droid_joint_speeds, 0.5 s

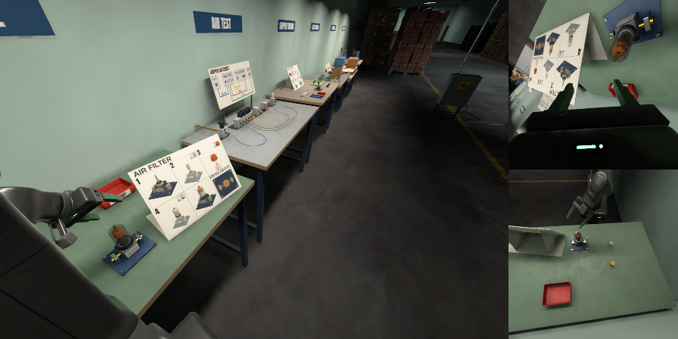R joints -10 16 113 -57 49 63, 494 -102 239, 36 -58 -73, 35 81 -47, 76. Torso joints 479. Base. Camera -114 -68 677, 51 -63 -58, -77 -63 0

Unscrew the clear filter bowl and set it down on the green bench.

[0.13, 0.07, -0.29, 0.80, 0.05, 1.08, 0.31, 0.000, 0.000, 0.000, 0.000]
